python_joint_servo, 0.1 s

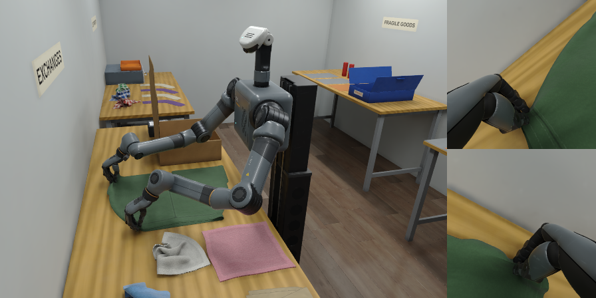R joints 32 19 -24 68 6 -60 41, 706 -229 37, 1 1 -100, 98 -22 1, 0, tips 16 36 124, 24 51 125, 6 53 126, -13 48 120. L joints 25 40 -51 100 11 -65 64, 585 145 30, 0 1 -100, -100 -5 0, 0, tips 16 -39 124, 24 -54 126, 6 -54 126, -13 -48 121. Torso joints 707. Base. Camera 500 1303 860, -20 -89 -41, -98 21 1
right.servo_j([0.552, 0.332, -0.417, 1.189, 0.113, -1.050, 0.724])
right.gripper.move(0.000)
right.move_thumb(0.016, 0.036, 0.124)
right.move_index(0.024, 0.051, 0.125)
right.move_middle(0.006, 0.053, 0.126)
right.move_ring(-0.013, 0.048, 0.120)
left.servo_j([0.435, 0.692, -0.898, 1.743, 0.192, -1.135, 1.113])
left.gripper.move(0.000)
left.move_thumb(0.016, -0.039, 0.124)
left.move_index(0.024, -0.054, 0.126)
left.move_middle(0.006, -0.054, 0.126)
left.move_ring(-0.013, -0.048, 0.121)
torso.move(0.707)
base.move(0.000, 0.000, 0.000)

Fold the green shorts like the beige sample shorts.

right.servo_j([0.534, 0.349, -0.411, 1.279, 0.120, -1.119, 0.722])
right.move_thumb(0.022, 0.074, 0.106)
right.move_index(0.022, 0.029, 0.115)
right.move_middle(0.006, 0.040, 0.119)
left.servo_j([0.432, 0.709, -0.882, 1.790, 0.208, -1.169, 1.106])
left.move_thumb(0.022, -0.074, 0.105)
left.move_index(0.022, -0.030, 0.115)
left.move_middle(0.006, -0.040, 0.119)
left.move_ring(-0.012, -0.048, 0.121)
